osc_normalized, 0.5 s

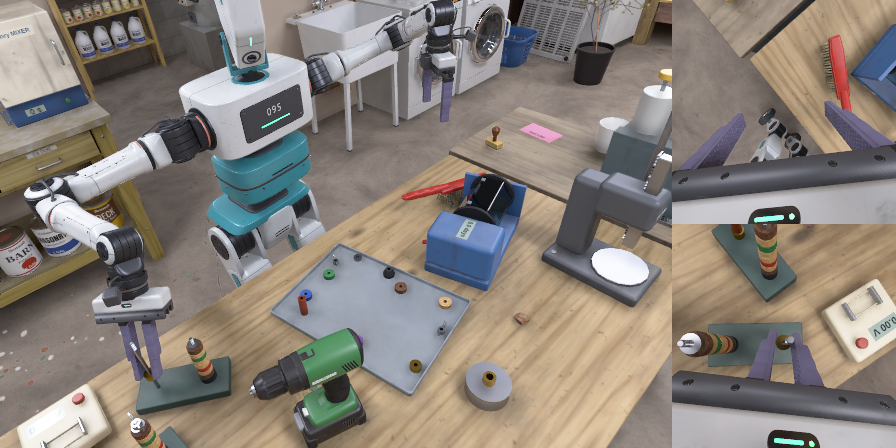R 423 -600 84, 31 -29 -91, -70 -72 0, 24. L 387 398 230, 0 0 -100, 83 -56 0, 128. Base. Camera 1075 -649 832, -58 51 -64, 71 70 -9

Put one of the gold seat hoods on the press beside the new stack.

[-0.001, 0.005, -0.234, 0.000, 0.000, 0.000, 0.44, 0.000, 0.000, 0.000, 0.000, 0.000, 0.000, -1.00, 0.000, 0.000, 0.000]
